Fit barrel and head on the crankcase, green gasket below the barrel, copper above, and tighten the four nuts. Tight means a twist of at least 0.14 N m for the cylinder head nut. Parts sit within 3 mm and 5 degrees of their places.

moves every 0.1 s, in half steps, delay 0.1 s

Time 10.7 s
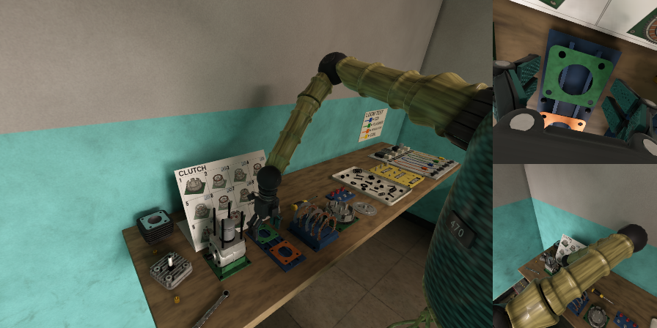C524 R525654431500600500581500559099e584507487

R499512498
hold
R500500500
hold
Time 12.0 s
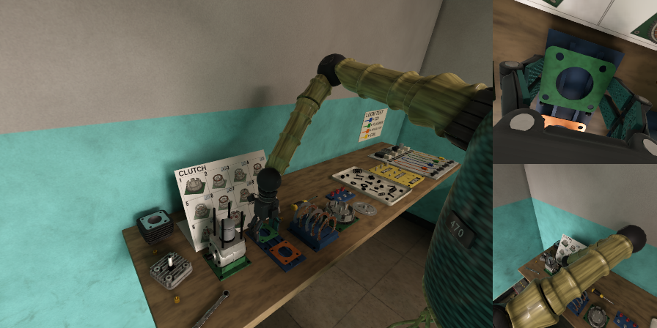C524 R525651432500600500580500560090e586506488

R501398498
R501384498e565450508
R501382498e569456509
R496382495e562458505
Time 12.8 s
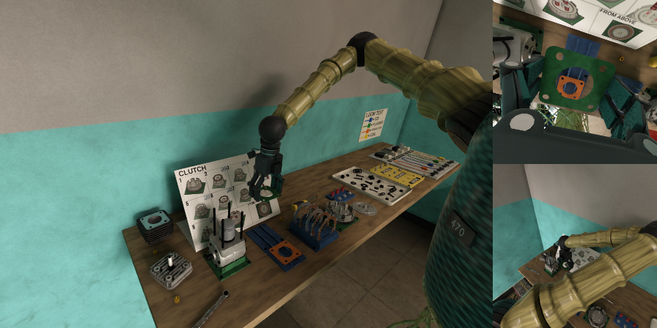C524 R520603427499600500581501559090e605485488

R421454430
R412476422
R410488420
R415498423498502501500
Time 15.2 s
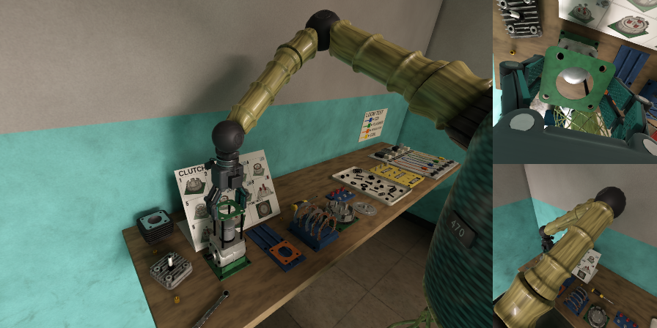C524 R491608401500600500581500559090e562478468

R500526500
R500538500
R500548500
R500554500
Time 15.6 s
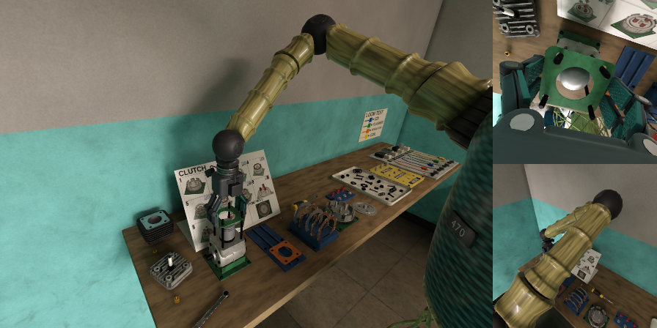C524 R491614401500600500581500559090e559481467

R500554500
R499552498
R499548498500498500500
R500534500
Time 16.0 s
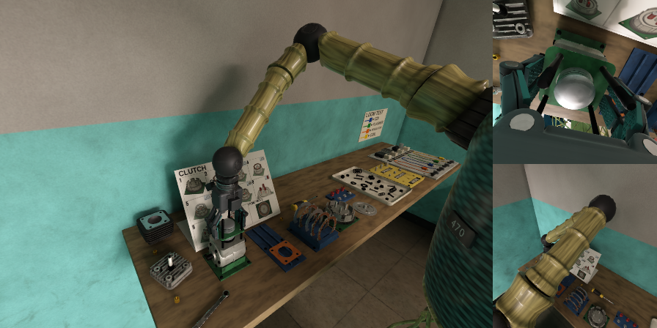C524 R491627401500600500581500559090e552488465

R500520500500500500500
R500508500
R500502500500500500512
hold
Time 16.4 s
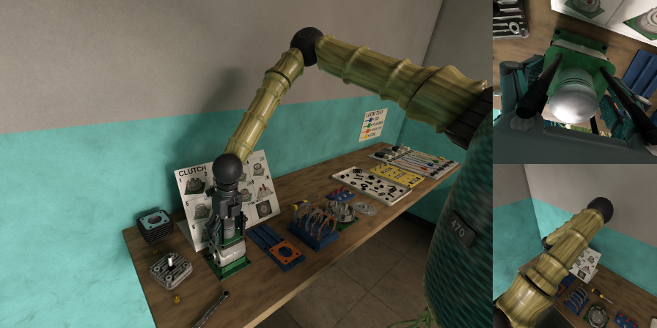C524 R491630401500600500581500559092e551490465

hold
hold
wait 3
R501498498
R501498496
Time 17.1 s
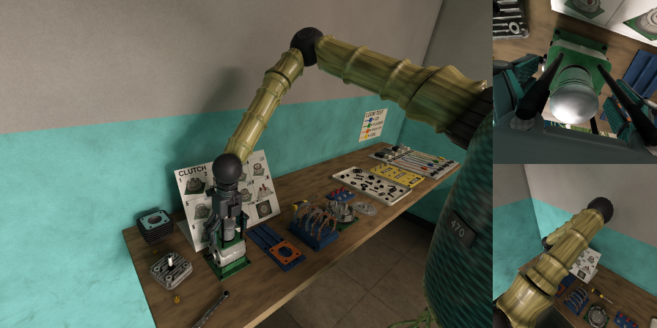C524 R491630401500600500581500559102e551490465

hold
hold
hold
R499474498
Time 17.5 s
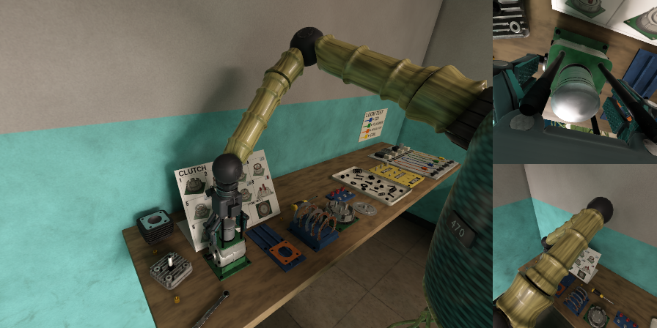C524 R491630401500600500581500559102e551490465

R499442498
R499412498
R500394500500502500500
R488392503500510500500
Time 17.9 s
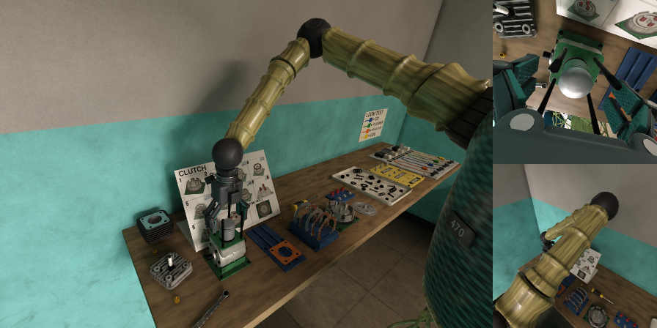C524 R491616401500600500581500559102e556484466

R472408510500520500510
R435452526499532498500
R403496539499542498500
R390518543500550500500
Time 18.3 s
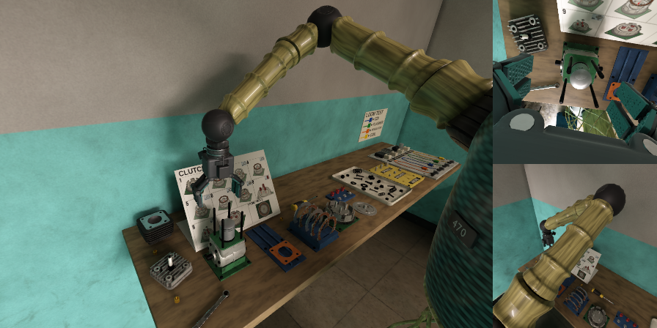C524 R478601406500600500592500539112e559477465

R388518544500556500500
R390514545501558502500
R390514545502560501500
R390516543501560502500
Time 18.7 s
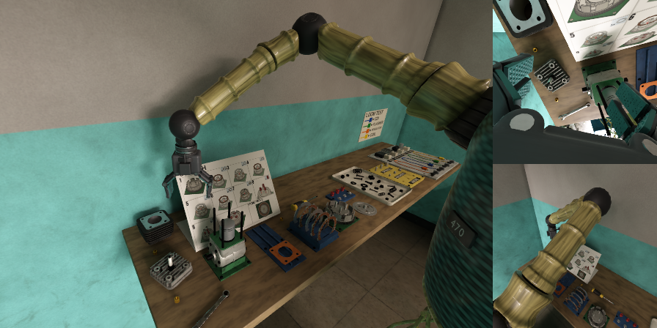C524 R454604416501600500600499496112e547483458

R388518544501560502500
R390518545501560502500
R394522542501558504500
R411548537503554503500
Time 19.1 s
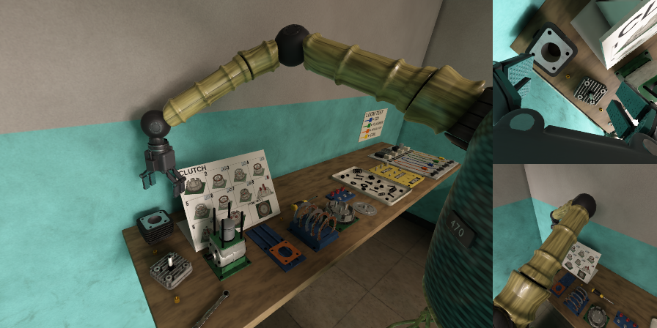C524 R432607425501600499590499457112e536490452

R431578527502550501500e443568450
R461594516502542501500
R487590506503532503500
R501570502501520504500
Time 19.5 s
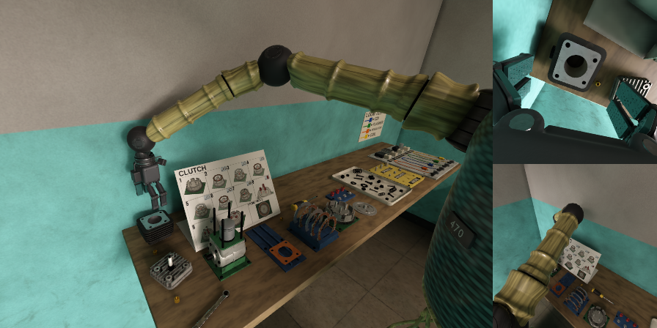C524 R420626431501600500568499427112e523508441

R504548499501510502500
R501524498501504502500
R499510498
hold
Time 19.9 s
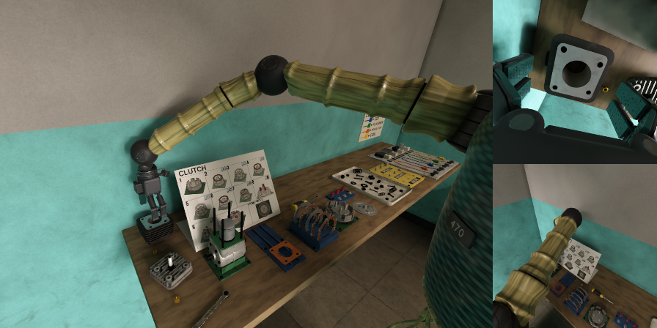C524 R420633430500600500565500424112e522512441

hold
hold
hold
R501522496
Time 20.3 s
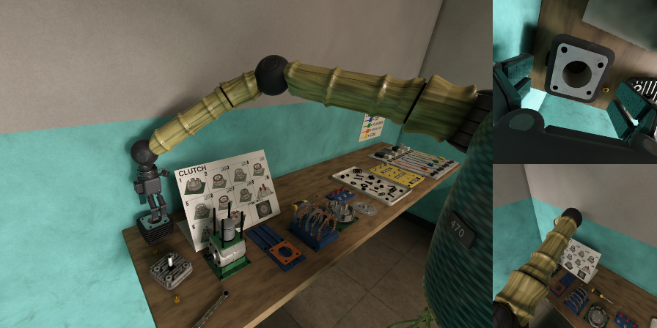C524 R420633430500600500565500424112e522512441

R505544494
R505552494500498500500
R501546498
R499538498
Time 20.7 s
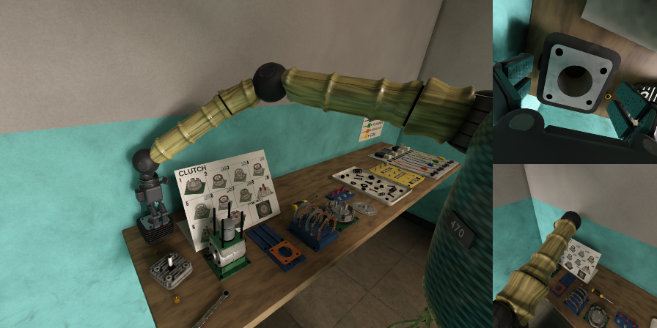C524 R420643430500600500565500424112e521518439

R502532499
R500518500
hold
hold
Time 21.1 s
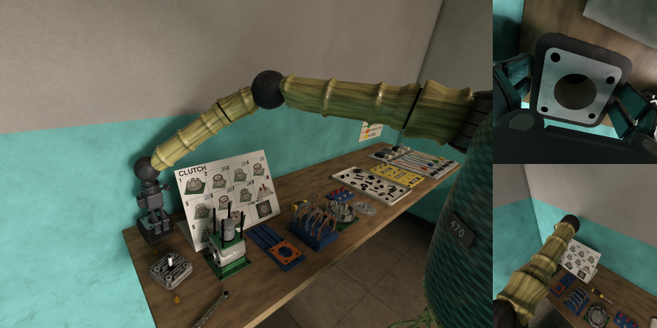C524 R420648430500600500565500424112e520522439

R501498498
R501500498502500499478
hold
R499500498500500500500
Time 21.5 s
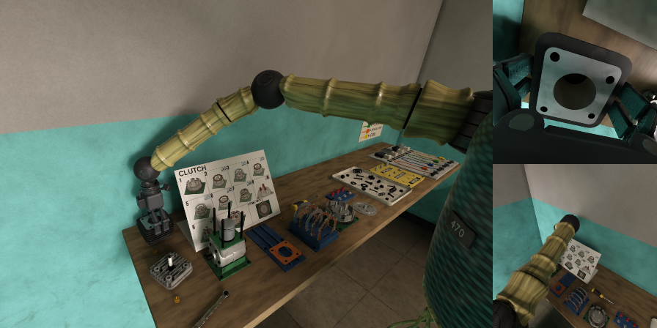C524 R421648430500600500565500424104e520522438

hold
R500494500
R500470500e502474501
R500436500
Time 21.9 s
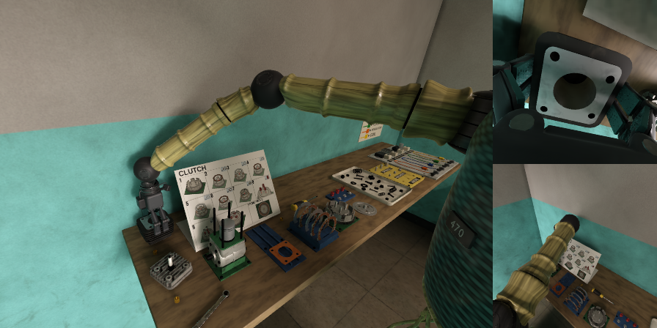C524 R421647430500600500565500424104e520520438

R499392498
R501358496
R499350496
R499356498e522418510
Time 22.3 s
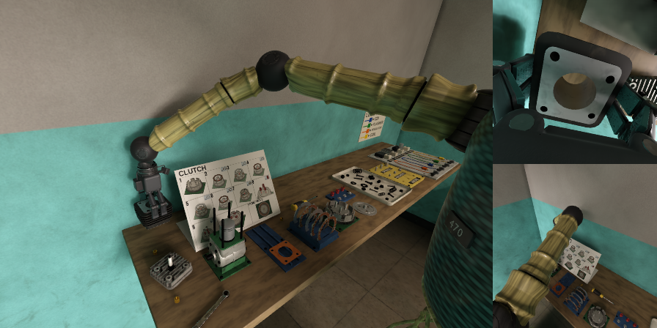C524 R421622430500600500565500424104e525504442

R500364500e525420507
R498362501e525426505
R501362498500490500500e526432505
R505368494501476502500e529438508
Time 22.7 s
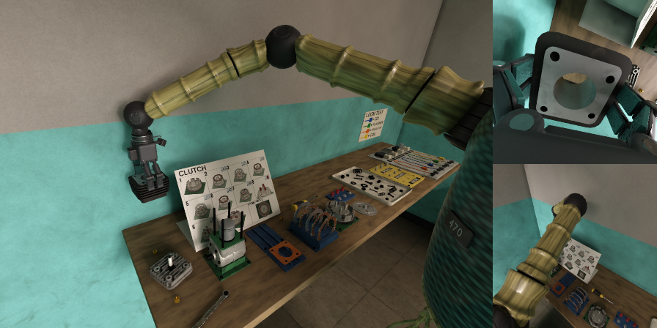C524 R421598430500600500566500425104e529492443

R514382492501458502500e532448516
R526398488500442500500e537454520
R541420484500438500500e541460527
R551438476500436500500e545466533
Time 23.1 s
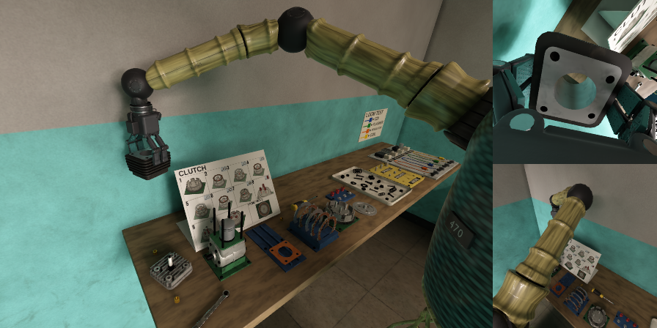C524 R426575427500600500591500459104e539478448

R559458474500436500500e546474534
R560474472500438500500e544484535
R561486474500438500500e539492534
R559492474499436498500e537496533
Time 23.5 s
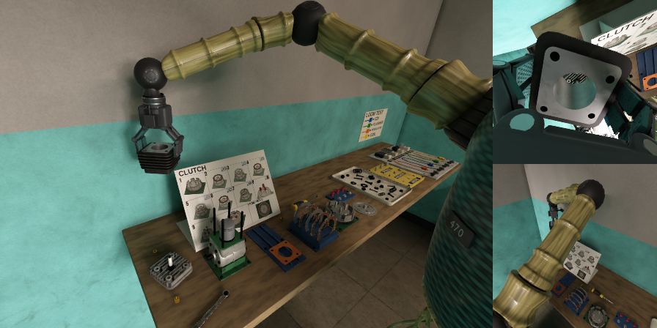C524 R439571422500600501600500506104e549475456

R559494474499436498500e534500532
R557496475500436500500e534502530
R557496475500436500500e533504528
R557496475500438500500e533506528
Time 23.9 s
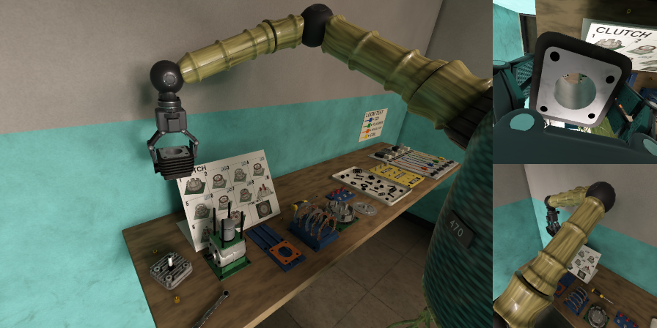C524 R452573417500600501584500554104e556476462

R557498475500438500500e531506526
R557498475499438498500e528506525
R557498475499438498500e528506523
R557498475500438500500e530508523
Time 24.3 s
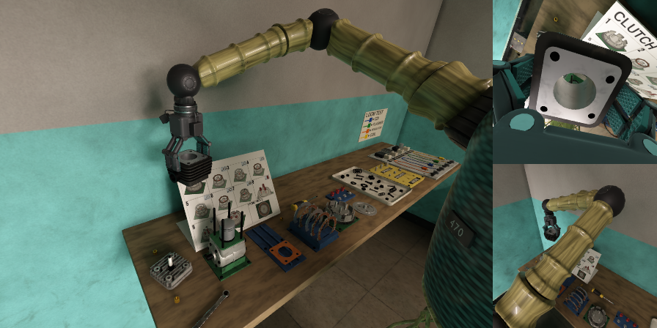C524 R462574412500600500554500584104e561477467

R559498474500438500500e530510523
R561500474500438500500e527508519
R563500473499438498500
R563500473499438498500
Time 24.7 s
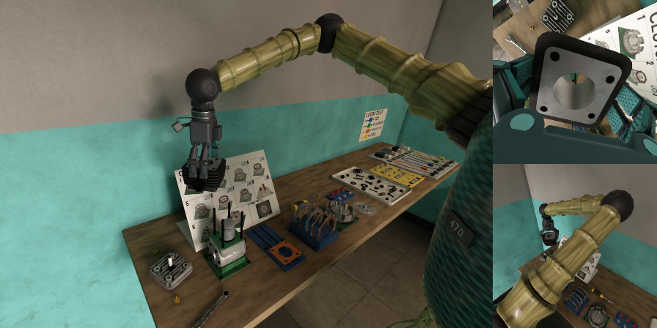C524 R477576406500600500502500600104e570480473

R566506470500436500500
R565516472500438500500
R546538480499444498500
R524556489499450498500
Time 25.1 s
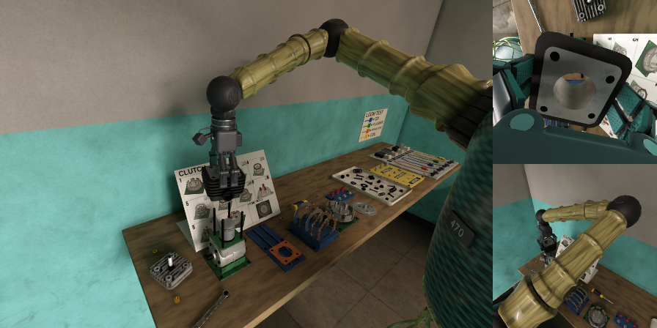C524 R489580401499600500461500592104e574482476

R507554496500466500500
R501536498500482500500
R501510498500492500500
R503494497
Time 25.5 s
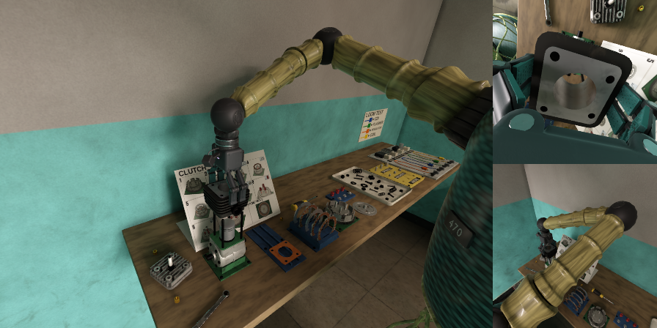C524 R490593401500600500440500580104e571488477

hold
hold
R502500499
R504508499
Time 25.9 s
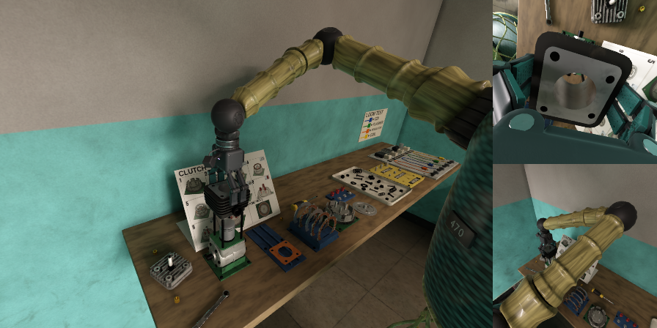C524 R491593400500600500440500580104e571488477

R503510497
R501506498
hold
R501494498500500500500
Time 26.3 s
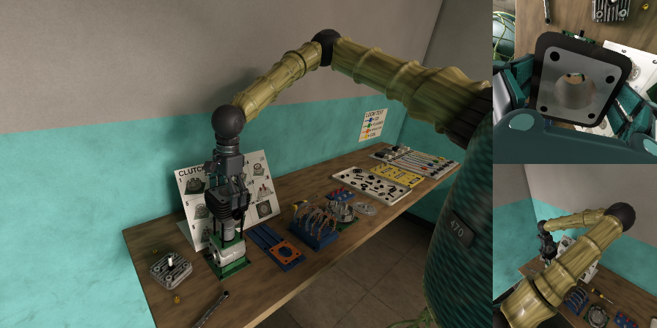C524 R491596401500600500441500580104e570489477

hold
hold
R501490498
hold
hold
R501488498
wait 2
